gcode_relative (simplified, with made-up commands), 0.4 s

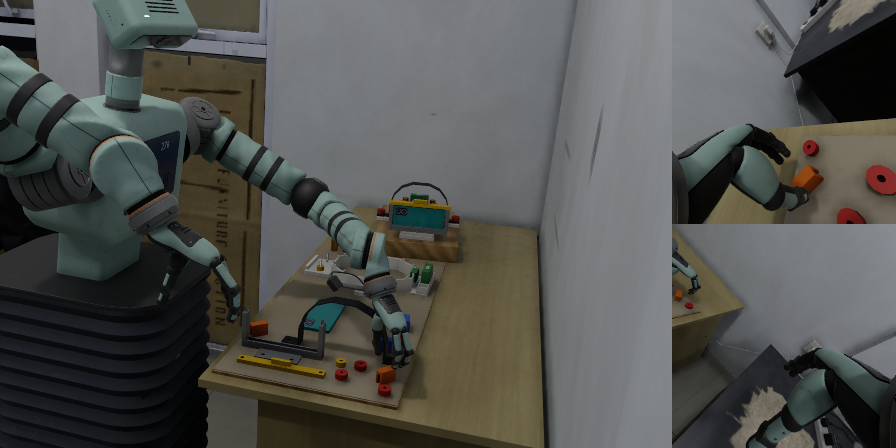R 391 -402 305, 0 0 -100, 100 0 0, 81, tips 13 -10 103, 18 89 104, 3 90 105. L 583 0 64, 0 1 -100, -78 63 0, 42, tips 12 -12 104, 18 -66 106, 3 -66 105. Base. Camera 752 -1147 685, -23 92 -30, 96 26 6

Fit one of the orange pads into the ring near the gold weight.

T2 G91 G1 X-0.1 Y0.6 Z-7.6 A0.0 B0.0 C0.0 S34.4
T2 M100 (thumb) -0.1 -5.9 0.0
T2 M100 (index) 0.0 5.2 0.1
T2 M100 (middle) 0.0 5.0 0.0
